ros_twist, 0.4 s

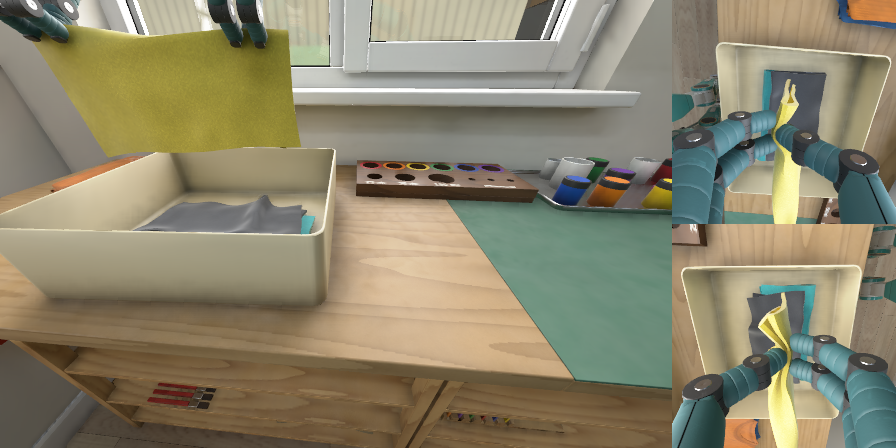R 479 83 254, 1 -1 -100, -100 -1 -1, 0, tips 0 -6 141, 12 12 146, -12 11 145. L 478 268 257, 0 0 -100, 100 -1 0, 0, tips 0 2 141, 12 -14 144, -12 -12 145. Base. Head 0 33. Camera 197 0 215, 84 0 -55, 0 -100 0

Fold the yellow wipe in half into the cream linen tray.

right_twist: {linear: {x: 0.041, y: -0.001, z: -0.012}, angular: {x: 0.00, y: -0.20, z: 0.00}}
right_gripper: {position: 0.000}
right_thumb: {thumb_x: 0.000, thumb_y: 0.000, thumb_z: 0.000}
right_index: {index_x: 0.000, index_y: 0.000, index_z: 0.000}
right_middle: {middle_x: 0.000, middle_y: 0.000, middle_z: 0.000}
left_twist: {linear: {x: 0.040, y: -0.004, z: -0.012}, angular: {x: 0.00, y: -0.22, z: 0.00}}
left_gripper: {position: 0.000}
left_thumb: {thumb_x: 0.000, thumb_y: 0.000, thumb_z: 0.000}
left_index: {index_x: 0.000, index_y: 0.000, index_z: 0.000}
left_middle: {middle_x: 0.000, middle_y: 0.000, middle_z: 0.000}
cmd_vel: {linear: {x: 0.000, y: 0.000}, angular: {z: 0.000}}
head: {pan: 0.00, tilt: 0.00}
